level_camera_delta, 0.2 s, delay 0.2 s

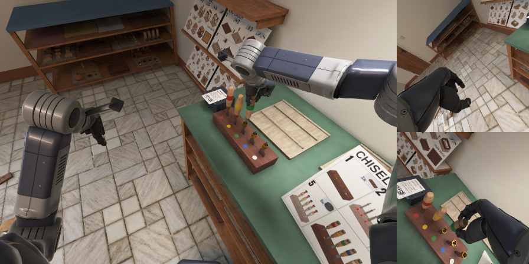R 192 443 529, 0 100 0, 69 0 73, 20, tips 15 29 125, 24 64 126, 6 63 125, -10 43 56, -22 42 51. L -290 446 361, 0 100 0, 38 0 -92, 17, tips 15 -25 125, 15 -69 126, 6 -43 74, -10 -41 66, -21 -39 59. Base. Camera 688, 0 76 65, 100 0 0

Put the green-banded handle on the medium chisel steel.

R500502500503500502485t500512496i499492498m501496498r499500500l501499501 L500500500t500501500i500500500m500500500r500500500l500500500 B500500500
